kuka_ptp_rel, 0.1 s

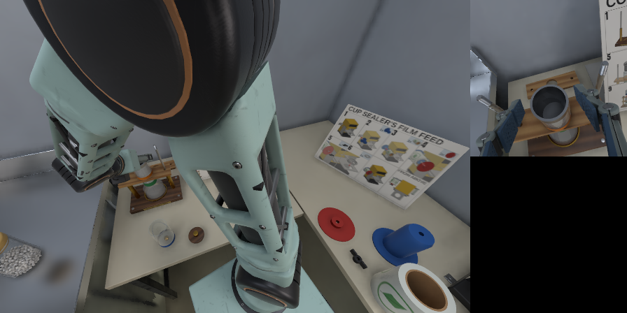R joints -43 10 -2 125 -76 36 -67, 511 206 237, 73 -13 -67, -17 -99 1, 78. Torso joints 280. Base. Camera -9 96 669, 61 -34 -71, -48 -88 0

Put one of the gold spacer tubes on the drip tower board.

PTP_REL {A1 -1.48, A2 -1.45, A3 1.34, A4 0.35, A5 3.31, A6 4.06, A7 0.40}
